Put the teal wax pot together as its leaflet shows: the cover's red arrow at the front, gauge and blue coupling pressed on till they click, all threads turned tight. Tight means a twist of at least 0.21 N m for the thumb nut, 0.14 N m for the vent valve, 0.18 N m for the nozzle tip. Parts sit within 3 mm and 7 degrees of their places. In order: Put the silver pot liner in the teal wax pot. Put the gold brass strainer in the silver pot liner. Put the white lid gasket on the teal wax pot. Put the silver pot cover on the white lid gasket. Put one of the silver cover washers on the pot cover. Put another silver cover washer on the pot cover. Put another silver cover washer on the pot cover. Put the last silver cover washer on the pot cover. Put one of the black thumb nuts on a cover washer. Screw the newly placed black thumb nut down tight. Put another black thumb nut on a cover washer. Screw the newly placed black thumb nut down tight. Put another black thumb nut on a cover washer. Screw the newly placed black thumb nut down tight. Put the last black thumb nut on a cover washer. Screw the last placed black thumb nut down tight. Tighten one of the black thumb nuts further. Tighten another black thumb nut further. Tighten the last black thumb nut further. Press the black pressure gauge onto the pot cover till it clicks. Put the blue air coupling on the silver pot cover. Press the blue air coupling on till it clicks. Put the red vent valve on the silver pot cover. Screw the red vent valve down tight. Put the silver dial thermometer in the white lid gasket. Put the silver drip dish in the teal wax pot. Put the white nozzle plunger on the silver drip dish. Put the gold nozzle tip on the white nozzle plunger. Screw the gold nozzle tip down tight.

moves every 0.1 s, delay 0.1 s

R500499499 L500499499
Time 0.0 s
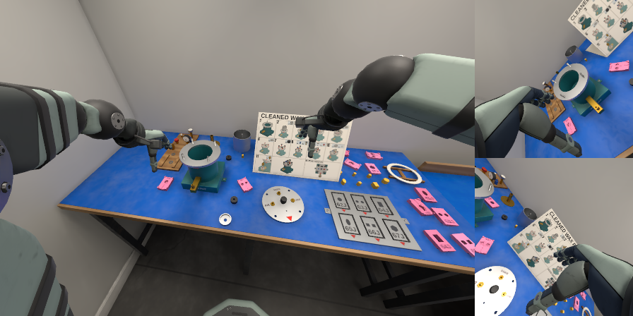C542 R552573343500600500508500600081t513490603i518589604m503590605r489590602e585520260 L443579335500600500493500400081t513510603i518411604m503411605r489410602e467508252

R500497499 L500497499
R500491499e499492501 L500491499e500492502
R499483499e500483502 L499483499e500483502
R499477498e499479501 L499477498e499478501
R500473498e498478500 L499474498e499479499
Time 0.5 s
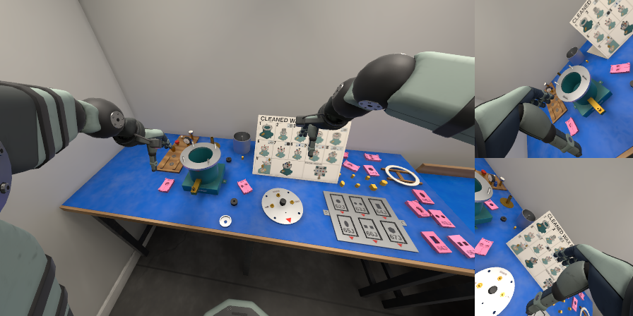C542 R552573343500600499508501600081t513490603i518589604m503590605r489590602e585521260 L443578335500600500493500400081t513510603i518411604m503411605r489410602e467509251

R500476499e498480501 L500476499e499480501
R499479499e499480502 L500479499e500480502
R499480499e499480501 L500480499e500480502
R499480499e499480501 L499480499e499480502
R500482498e500481502 L499481499e499480503
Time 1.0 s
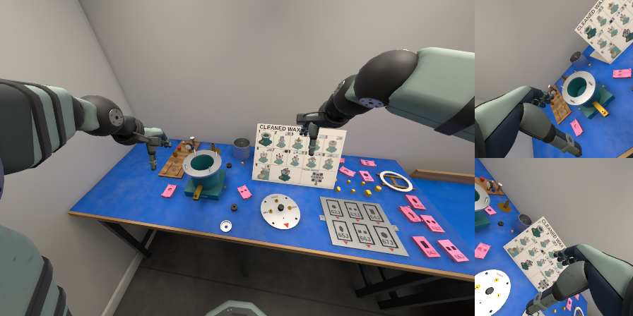C542 R552572343500600499508501600081t513490603i518589604m503590605r489590602e585520260 L443577335500600500493500400081t513510603i518411604m503411605r489410602e467509251

R500486498e502482503 L500486499e500481505
R500493499e501490503 L500494498e501489504
Re500499502
hold
R499498499
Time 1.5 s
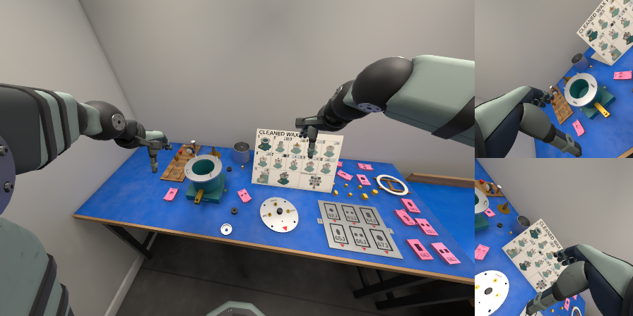C542 R552574343500600499508501600081t513490603i518589604m503590605r489590602e585520261 L443579335500600500493500400081t513510603i518411604m503411605r489410602e467508252

L499498499
hold
Lr500501500
Li501500500r500515501
Li502500500m501500500r500540492
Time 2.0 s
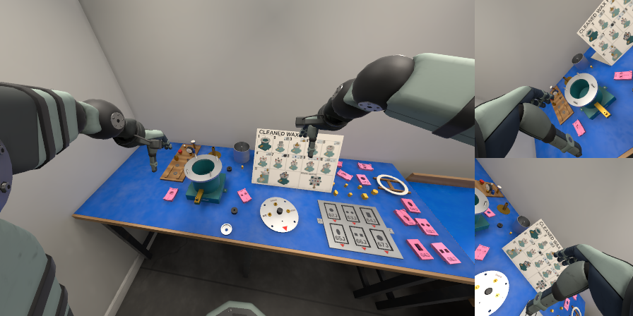C542 R552573343500600499508501600081t513490603i518589604m503590605r489590602e585519260 L443579335500600500493500400081t513510603i518411604m503411605r489411602e467508252

Lm502500500r502554468
Lr502541454
hold
hold
Lr500499494
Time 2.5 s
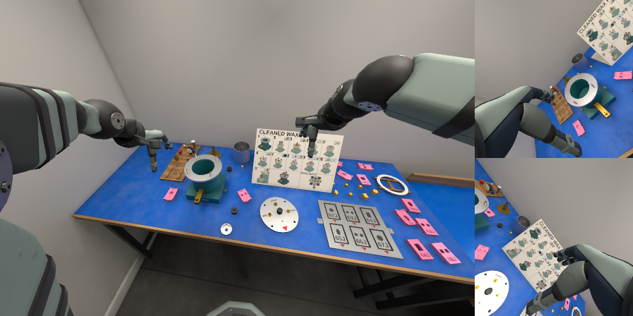C542 R552573343500600499508501600081t513490603i518589604m503590605r489590602e585519260 L443579335500600500493500400081t513510603i520411604m505411605r491467559e467508252

R500500498 Lt500499500i500504501m500501500
R505503495 L494502502t500496501i500508501m500505500
R511507492500499500500 L488505506500499500500t500492501i500510501m500508500
R521515487500497500500 L478510512500497500500t500490501i500511500m500511500
R530521482500497500500 L469514518500496500500t500489501i500510500m500511500
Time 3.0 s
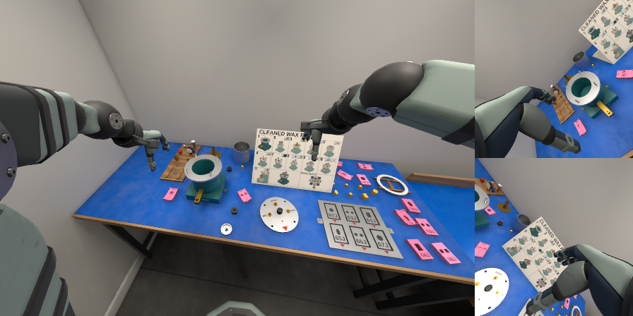C542 R555576341500600499507501600081t513490603i518589604m503590605r489590602e588520259 L439581337500600500494500400074t513505604i520420606m505416605r491466556e465508254

R535524479500496500500 L464517522501495500500t500489500i500511500m500511500
R536526478500496499500 L461518523501495500500t500489500i500511500m500511500
R537527477500496499500 L460518523500495500500t500489500i500511500m500512500
R537527477500496500500 L459518523501495500500t500489500i500505500m500511500
R537526477500496500500e534539478 L460518523501495500500t500491500i500504500m500505500
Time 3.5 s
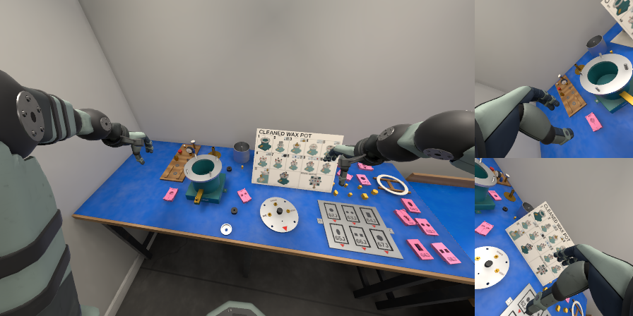C542 R576591329501600500499500600081t513490603i518589604m503590605r489590602e608531248 L418590350500600500503500400042t513489605i520436605m505433605r491466556e450512270

R537526477500496499500e534550481 L461518523501495500500t500497500m500504500
R537527477499497499500e528551481 L460519523501495500500t500497500
R534525479499497499500e520545479 L460518523501495500500t500495499i500504499m500505499r500500499
R525518484500497500500e512535484 L461517522500495500500t500499500i500501500m500501500r500501500
R516511489e507524490 L464516520500496500500
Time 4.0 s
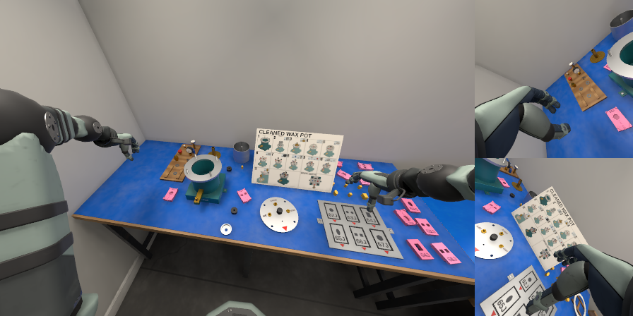C542 R595605318501600499492501600081t513490603i518589604m503590605r489590602e624557235 L396601363500600500512500401028t513481604i520440605m505440605r491466555e433523284

R508505494e502511498 L472513515501497500500t500501500
R502501497499500499500 L481508510501498500500
L490503504
L498500500501499500500
hold
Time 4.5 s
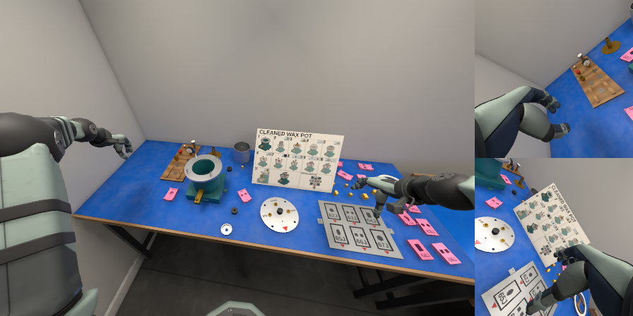C542 R599607316502600499492501600081t513490603i518589604m503590605r489590602e626564232 L386606369500600500516500401029t513482604i520440605m505440605r491467556e423534289

hold
hold
L499500499
hold
R499499498 L499499498
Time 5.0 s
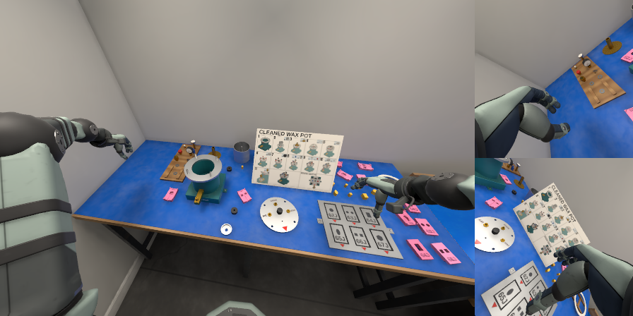C542 R599607316502600499492501600081t513490603i518589604m503590605r489590602e626564232 L386606370500600501517501401029t513482604i520440605m505440605r491467556e423534290

L499499498
hold
hold
hold
B500501495
B501504485
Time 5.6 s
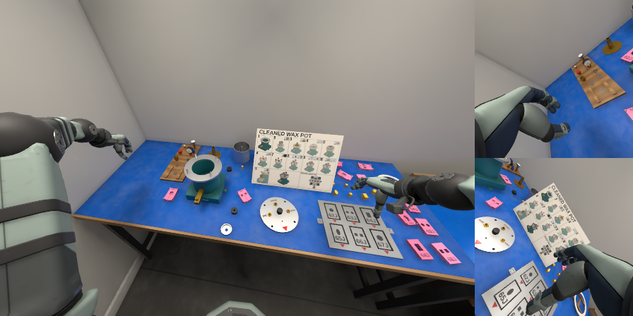C542 R598607316502600499492501600081t513490603i518589604m503590605r489590602e626564232 L385606369500600501516501401029t513482604i520440605m505440605r491467556e423534290

B503507474
B504509463
R499499500 B505512453
B506514445
B507516437
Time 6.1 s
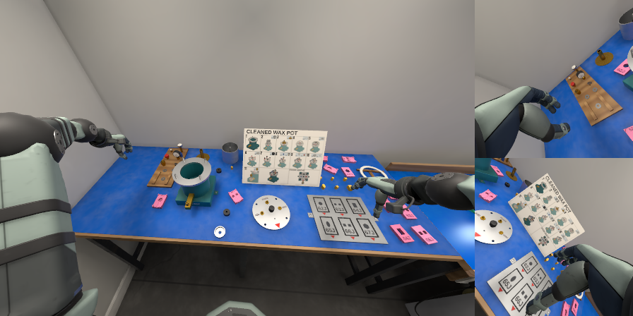C542 R598607316502600499492501600081t513490603i518589604m503590605r489590602e626564232 L385606370500600501516501401029t513482604i520440605m505440605r491467556e423534290

B507517431
B508518428
B508519425
B508519424
B508519424
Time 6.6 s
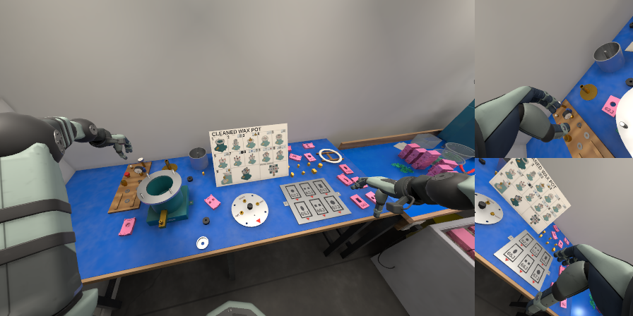C542 R598607316501600499492501600081t513490603i518589604m503590605r489590602e626564232 L385606370500600501516501401029t513482604i520440605m505440605r491467556e423534290

B508518427
B507517432
B507516438
B506514446
B505512453
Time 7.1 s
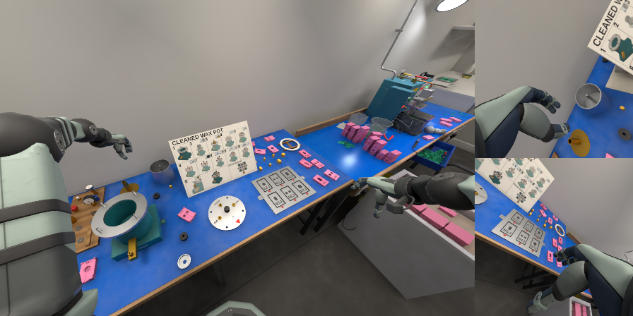C542 R598607316501600499492501600081t513490603i518589604m503590605r489590602e626564232 L385606369500600501516500401029t513482604i520440605m505440605r491467556e423534290

B504509463
B502506475
B501504485
hold
hold
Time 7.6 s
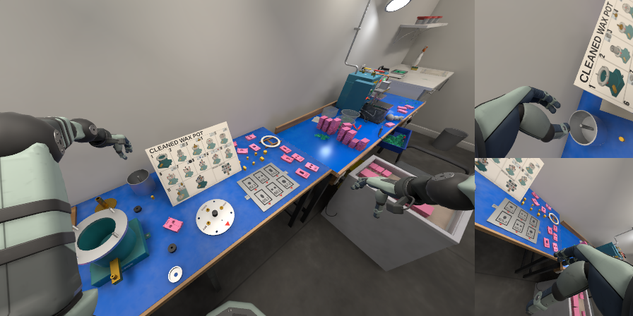C542 R598607316501600499492501600081t513490603i518589604m503590605r489590602e626564232 L385606369500600501517500401029t513482604i520440605m505440605r491467556e423534289

hold
hold
L498505500
L496513501500499500500
L492523503500497500500
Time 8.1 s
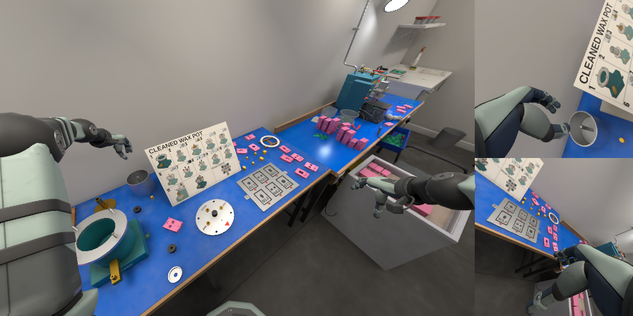C542 R598607316502600499492501600081t513490603i518589604m503590605r489590602e626564232 L385607370500600501516501401029t513482604i520440605m505440605r491467556e422534290

L490531505500497500500
L488536506500497500500
L487538506500496501500
L488539506500496501500
L488538506501496500500
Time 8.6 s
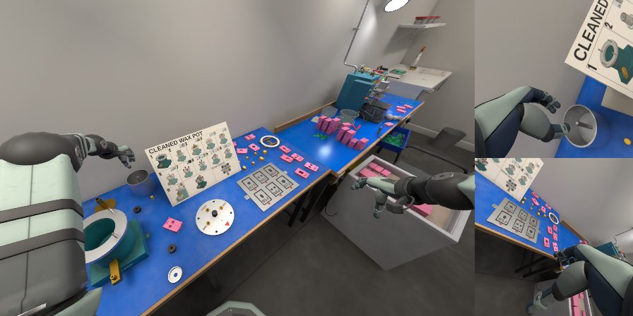C542 R598607316502600499492501600081t513490603i518589604m503590605r489590602e626564232 L380625373500600500522500402029t513482604i520440605m505440605r491467556e419547296

L488536504501496500500
L490532504500497500500
L494523503
L497514500
L500506499501499501500
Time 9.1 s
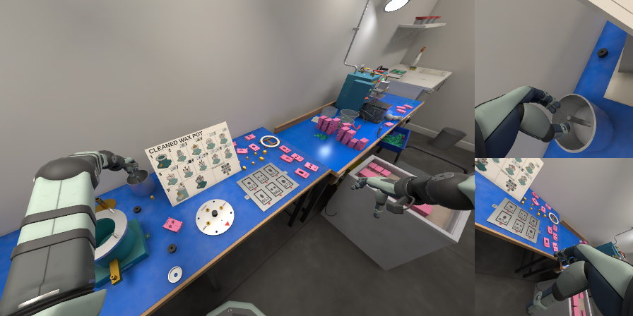C542 R599607316502600499492501600081t513490603i518589604m503590605r489590602e626564232 L375643376500600499527499404029t513482604i520440605m505440605r491467556e414564299

hold
hold
hold
hold
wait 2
L502498499
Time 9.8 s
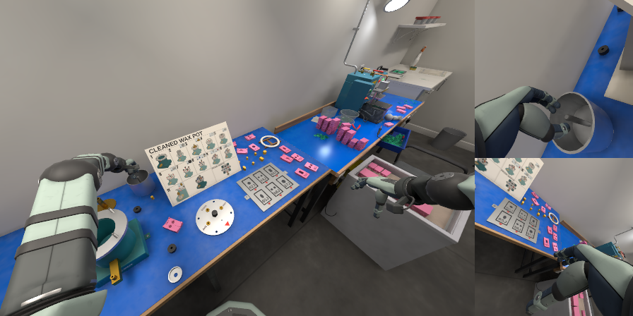C542 R599607316502600499492501600081t513490603i518589604m503590605r489590602e626564232 L374645376499600500528500404029t513482604i520440605m505440605r491467556e414565299

hold
hold
hold
L501503499500501500500
L501508499
L501514499
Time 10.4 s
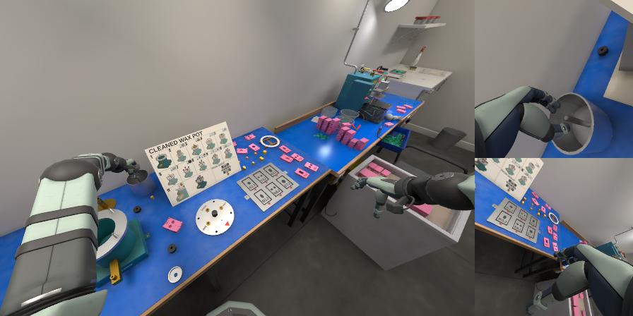C542 R598607316502600499492501600081t513490603i518589604m503590605r489590602e626564232 L375645377499600500528500404029t513482604i520440605m505440605r491467556e414565300

L501517499
L500513499500500500500
L500508499
L500503499
hold
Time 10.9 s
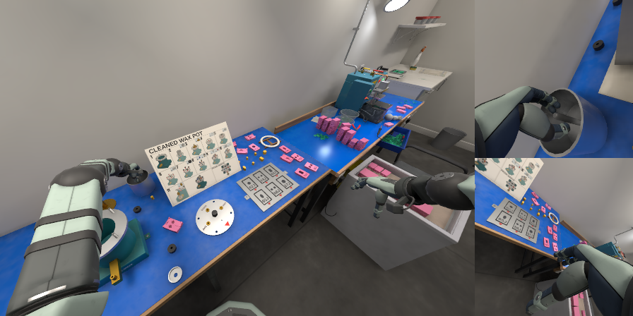C542 R599607316502600499492501600081t513490603i518589604m503590605r489590602e626564232 L376653377499600500527500404029t513482604i520440605m505440605r491467556e414571300

hold
Lt500498500i500502500m500502500
Lt500495500i500505500m500505500
Li500505500
Lt500496500i500505500m500505500
Lt500496500i500506500m500505500
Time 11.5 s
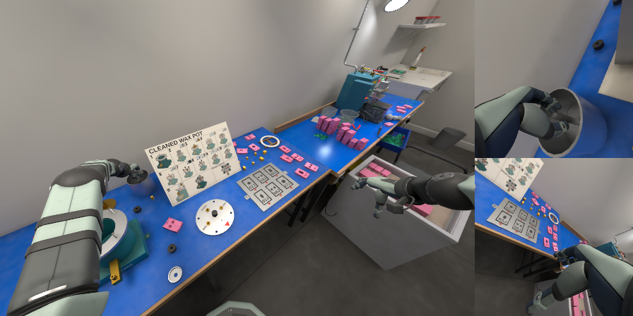C542 R598607316502600499492501600081t513490603i518589604m503590605r489590602e626564232 L375653377499600500527500404021t513477604i520444605m505444605r491467556e413571300

Li500506500m500505500
Lt500496500i500506500m500505500
Lt500496500i500506500m500505500
Lt500496500i500506500m500505500
Lt500496500i500506500m500501500
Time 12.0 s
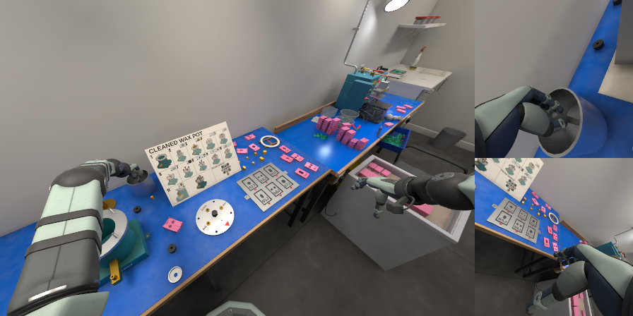C542 R598607316502600499492501600081t513490603i518589604m503590605r489590602e626564232 L375653377499600500527500404009t513472604i520452606m505450606r491467556e413571300

L501500498t500496500i500506499
Lt500496498i499503498m500503498
Lt500492497i499504498m500506497r500500498
Lm500507497
Lt501492498r500500497
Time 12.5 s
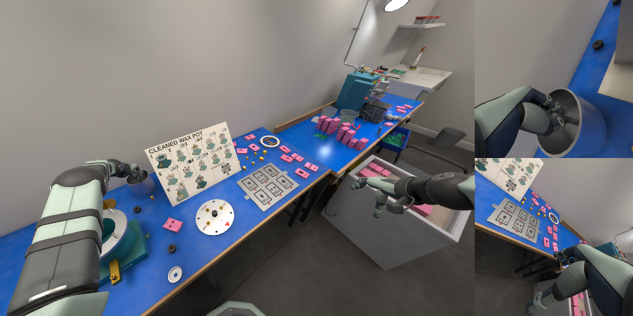C542 R598607316502600499492501600081t513490603i518589604m503590605r489590602e626564232 L376653377499600500527500404004t513470604i520456605m506451605r491467554e414571300

hold
L500498499r500500498
L500495499r500500498
L500491498
L501481498t500492497m499507497r500500498
L502470497500501500500t500490496i499504498r500500498
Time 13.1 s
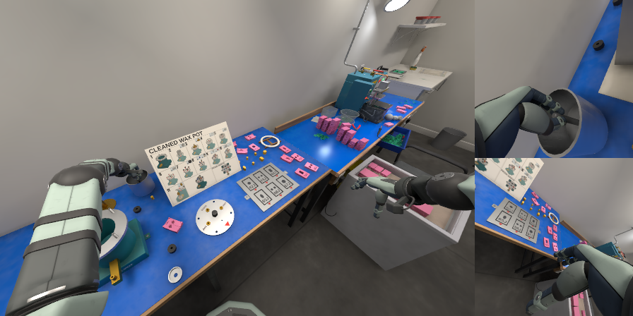C542 R599607316502600499492501600081t513490603i518589604m503590605r489590602e626564232 L376651376499600499527500404004t513470604i520456605m506451605r491467551e414570300

L503462489500502500500t500489496m499508497r500499498
L504459480500503500500i499505498r500499498
L505459471500504500500t500489496
L506461465500505500500m500508496r500499498
L505462462499505500500m500509496
